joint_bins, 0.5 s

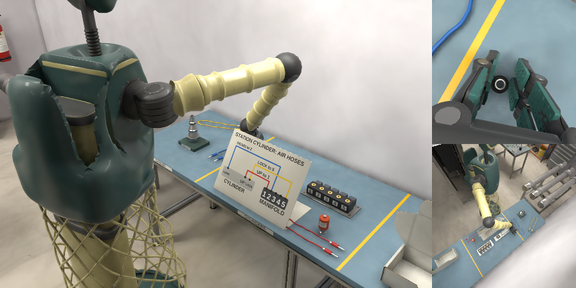R joints 99 37 32 101 30 37 114, 793 -306 31, 55 -6 -83, -10 -99 1, 25. Torso joints 825. Base. Camera -861 -970 1099, 75 43 -50, 48 -88 -3

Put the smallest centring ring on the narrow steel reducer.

149 117 126 151 140 134 121 45 128 128 128 128
